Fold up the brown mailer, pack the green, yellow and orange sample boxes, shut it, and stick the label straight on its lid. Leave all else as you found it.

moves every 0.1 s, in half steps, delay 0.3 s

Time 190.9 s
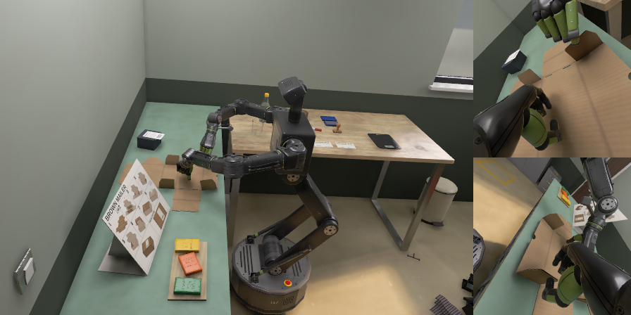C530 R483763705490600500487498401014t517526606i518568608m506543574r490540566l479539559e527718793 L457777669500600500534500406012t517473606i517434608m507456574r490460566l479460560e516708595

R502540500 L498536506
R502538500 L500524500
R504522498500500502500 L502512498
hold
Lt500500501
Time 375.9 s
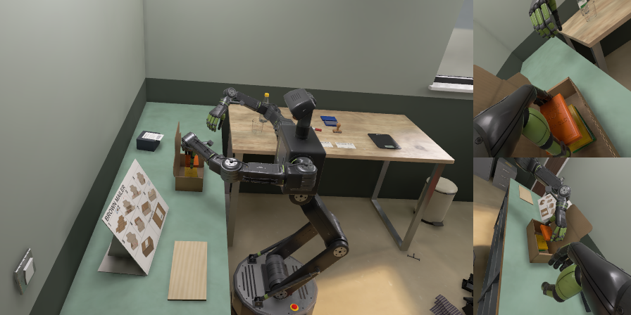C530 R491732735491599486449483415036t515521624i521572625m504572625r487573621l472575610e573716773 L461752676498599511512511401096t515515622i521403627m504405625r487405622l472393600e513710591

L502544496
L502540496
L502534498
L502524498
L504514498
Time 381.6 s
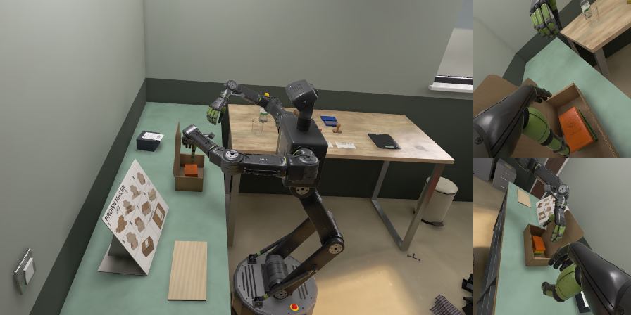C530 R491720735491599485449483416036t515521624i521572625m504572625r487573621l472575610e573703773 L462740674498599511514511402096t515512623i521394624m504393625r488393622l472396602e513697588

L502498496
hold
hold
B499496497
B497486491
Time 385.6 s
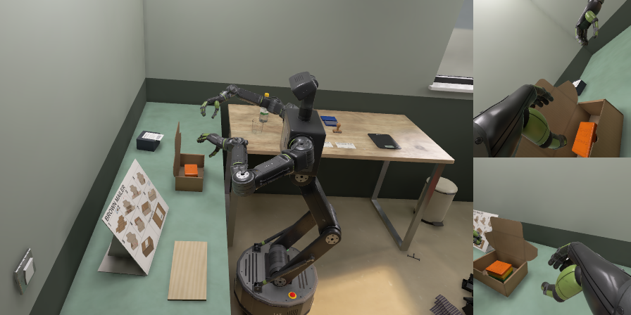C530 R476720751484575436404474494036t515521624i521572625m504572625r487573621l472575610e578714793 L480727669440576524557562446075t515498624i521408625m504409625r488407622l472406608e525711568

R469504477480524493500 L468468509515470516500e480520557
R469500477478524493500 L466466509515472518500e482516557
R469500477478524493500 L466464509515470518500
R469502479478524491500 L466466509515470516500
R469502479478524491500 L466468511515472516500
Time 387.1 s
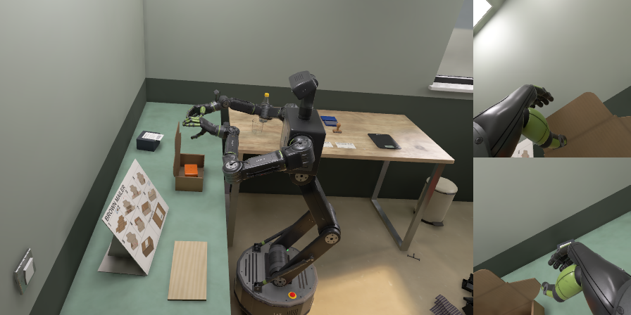C530 R454722740458547422412500547036t515521624i521572625m504572625r487573621l472575610e567721787 L457708675412548497548588502075t515498624i521408625m504409625r488407622l472406608e516718600

L442530490500502504500e502506504
L464532495500502514500e504516506
L488530498501500522500e506522508
L506518500501500524500
L514506498499500524500
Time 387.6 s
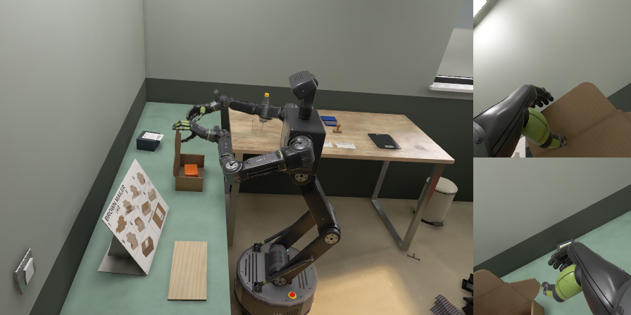C530 R454722740458547422412500547036t515521624i521572625m504572625r487573621l472575610e567721787 L442715673411546497546589501075t515498624i521408625m504409625r488407622l472406608e517719599

L514504498499500524500
L512504498499500522500
L514504498501500522500
L514504498501500524500
L514504498499500524500
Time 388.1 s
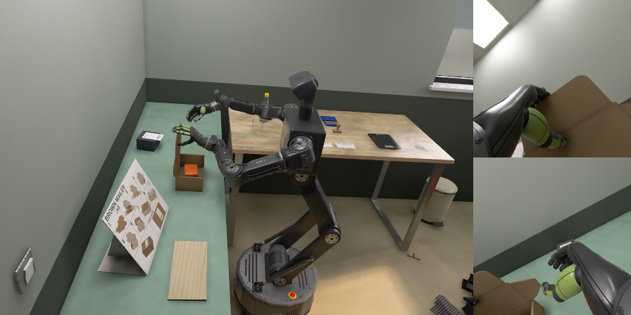C530 R455722740458547422412500547036t515521624i521572625m504572625r487573621l472575610e567721787 L443718673403525497525597500075t515498624i521407625m504409625r488407622l472406607e518723600

L516506497499500524500i500502500
L524508497501500520500
L530512499500500514500i500503500r500501500e504508506
L534518499
L536524499i500505501
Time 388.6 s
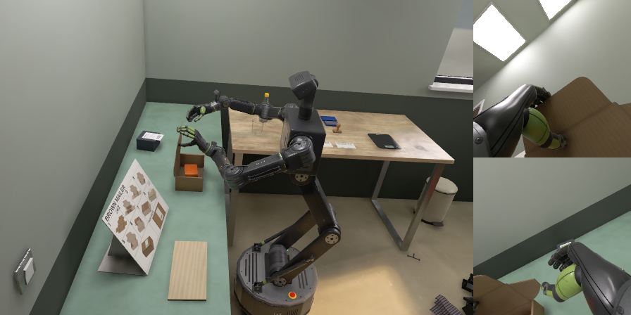C530 R454722740458547422412500547036t515521624i521572625m504572625r487573621l472575610e567721787 L447718673400507497507600500076t515498624i521406625m504409625r488407622l472406608e519726602

L532530497i500506501r500503500
R500498498 L526536497i500508501
L516538497500498494500i500511502r500506500l500504502
L510542496500500490500i500513502r500507500l500505502
L506538496500500488500i500513502r500507500l500505502
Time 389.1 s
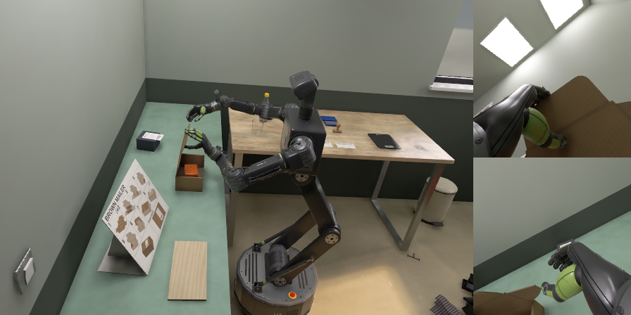C530 R455722740458547422412500547036t515521624i521572625m504572625r487573621l472575610e567721787 L456721674400499497499600500078t515498624i521402624m504407625r488404621l472403606e521729601

L508534496500500488500i500511501r500505501l500504501
L512530498501500484500i499509501l500503501
L512528498501500478500l501503501e504506498
L510524498501500474500e502502496
L508520498501500472500i500503500r500498500
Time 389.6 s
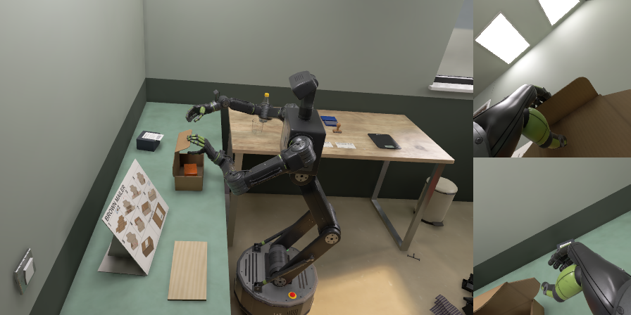C530 R454722740458547422412500547036t515521624i521572625m504572625r487573621l472575610e566721786 L459730674400506497506600500074t515498624i521410626m504408625r487409621l472408608e524733601

L506524498501500472500l500498499
L504526496501498474500i500503500r500497500l499496499
L500526496499498476500
L500518496499500478500i500504500
L508490498l500499500
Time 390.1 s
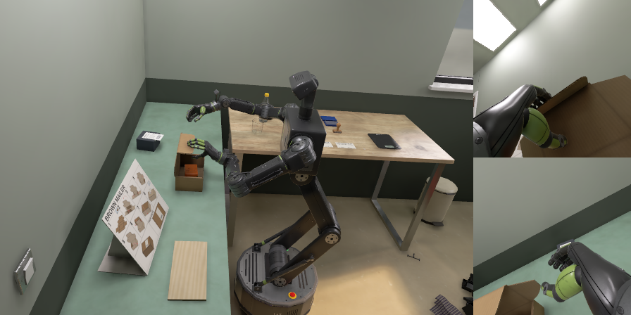C530 R454722740458547422412500547036t515521624i521572625m504572625r487573621l472575610e567721787 L462737674404529498529596501074t515498624i521409626m504408625r487409622l473410609e525735599

L514460498e490484496
L508438498i500503500e482472501
L500436498e484472499
L500458498i500501500
L502482498i500499500
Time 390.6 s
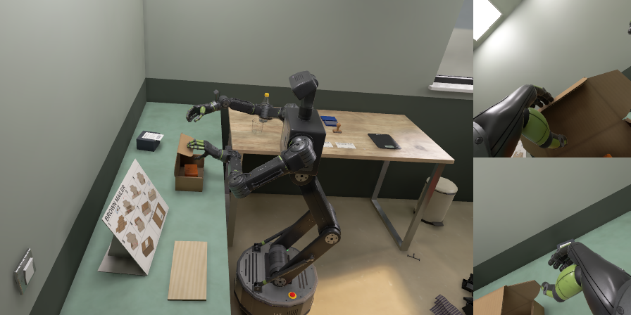C530 R454722740458547422412500547036t515521624i521572625m504572625r487573621l472575610e567721787 L463735674408540497540592501074t515498624i521410625m504408625r487407622l473407608e524733598

Li500497500
hold
L504496498t500497500i500504500m500504500r500503500l500504501
R500500494500498500500 L530480497502500500500t500488500i500512500m500512500r500511500l500512501
R498502490 L560462494504500498500m500512500l499509501
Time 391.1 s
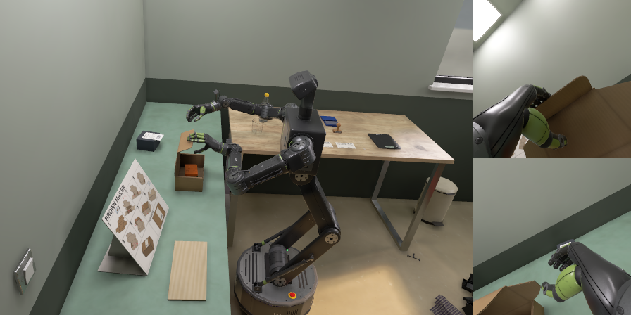C530 R454722740458547422412500547036t515521624i521572625m504572625r487573621l472575610e567721787 L463728674409541497541591501074t515498624i521410625m504408625r487407622l473407608e522731598

R498502488500496500500 L549462476514500494500t500489500i500499500m500512500r500511500l499496499e502500488
R498502488500496500500 L515476455526498489500t500490500i500494500r500511500e505500470
R496504488500496500500 L494484442534498487500t500492500m500505500r500505500e511504460
R494504488500496500500 L490486440536498485500t500497500m500504500r500506500e514506455
R494504490500496500500 L492484442534500487500t500497500e517506457
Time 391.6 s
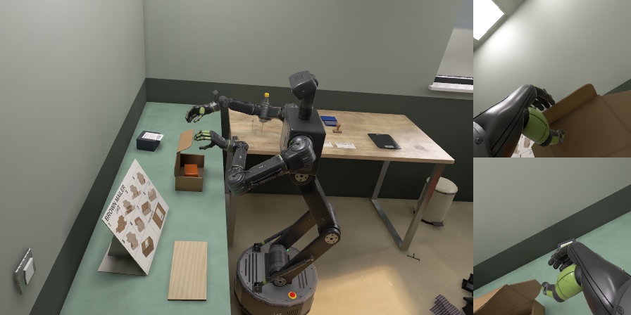C530 R454723738460547421411500545036t515521624i521572625m504573625r487573621l472575610e565722786 L471722671410544500544590508051t515486625i521417626m504422625r487420622l472412609e523731594

R496502490500496500500 L494484444534500487500t500498499i500503500m500501500r500500499l500501500e519506457
R498504490500496500500 L494486442536498485500t500499500i500502500m500501500r500501500l500502501e519504457
R498502490 L492486442536498487500t500499500i500511500l500512501e521502457
R496502488500496500500 L492486442534498487500i500511500r500501500l500510500e523504457
R496502488 L492486440534498487500i500511500l500509499e523500457
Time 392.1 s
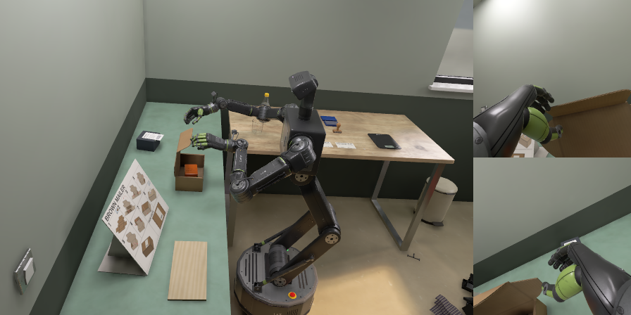C530 R452724736463547419409500542036t515521624i521572625m504572625r487573621l472575610e563723784 L469719656417553516555576535044t515479624i521414626m504427625r487426622l473410609e528732582

R496504488502496500500 L494486442534500485500t500495499i500499500m500501500l500505499e522498455
R496504490502496500500 L494486442534500485500t499500500i500502500m499500500l500501500e525496457
R496504490500496500500 L492488442534498487500t500501500i500502500l500502500e527496457
R496502490500496500500 L492486442534498487500
R496504488500496500500 L494488442534498487500
